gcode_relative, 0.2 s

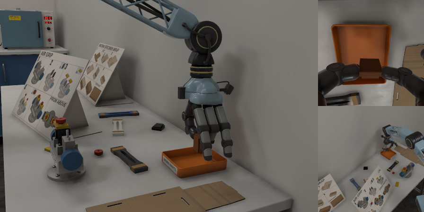R 915 295 81, 3 -5 -100, 53 -84 6, 32, tips 0 -30 157, 30 94 176, 0 26 160, -30 99 175. Base. Camera 955 -534 399, -18 95 -26, 98 19 2

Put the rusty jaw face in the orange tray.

G91 G1 X-0.1 Y-1.0 Z-13.8 A0.0 B0.0 C0.0 S17.6
